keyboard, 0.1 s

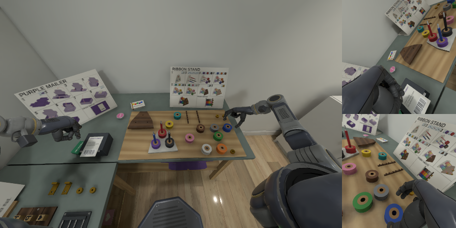R 375 559 447, -32 91 -25, -63 0 78, 62, tips 15 8 124, 24 85 126, 6 85 126, -10 40 66, -21 39 60. L -406 429 263, 0 100 0, -44 0 -90, 0, tips 21 -44 80, 18 -48 124, 6 -44 75, -10 -40 66, -23 -38 59. Base. Camera 640, 0 73 68, 100 0 0

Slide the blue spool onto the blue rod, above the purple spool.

R> f6
